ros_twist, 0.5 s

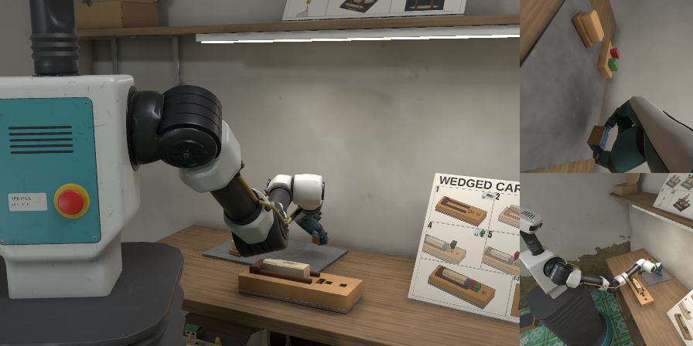R 670 -457 869, 33 -54 -78, 85 52 0, 16, tips 15 24 124, 15 66 125, 7 44 63, -10 41 57, -22 41 51. Base. Camera -887 -271 1374, 98 -2 -21, -2 -100 -2

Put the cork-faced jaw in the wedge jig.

twist: {linear: {x: -0.094, y: 0.015, z: 0.097}, angular: {x: 0.01, y: 0.02, z: -0.47}}
gripper: {position: 0.001}
thumb: {thumb_x: 0.000, thumb_y: 0.000, thumb_z: 0.000}
index: {index_x: 0.000, index_y: 0.000, index_z: 0.000}
middle: {middle_x: 0.000, middle_y: 0.000, middle_z: 0.000}
ring: {ring_x: 0.001, ring_y: 0.003, ring_z: -0.002}
little: {little_x: 0.000, little_y: 0.000, little_z: 0.000}
cmd_vel: {linear: {x: 0.000, y: 0.000}, angular: {z: 0.000}}
